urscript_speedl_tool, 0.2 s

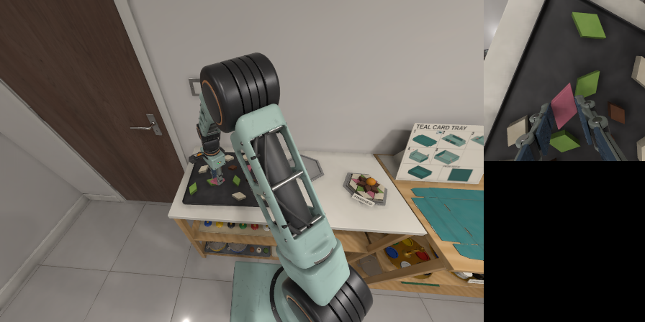R -119 623 470, 0 100 1, -63 -1 78, 34. Base. Camera 714, 0 73 68, 100 0 0

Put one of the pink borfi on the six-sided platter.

speedl(in_tool([-0.231, -0.093, 0.000, 0.04, 0.00, 0.07]), a=5)
rq_move(195)
set_base([0.000, 0.000, 0.00])
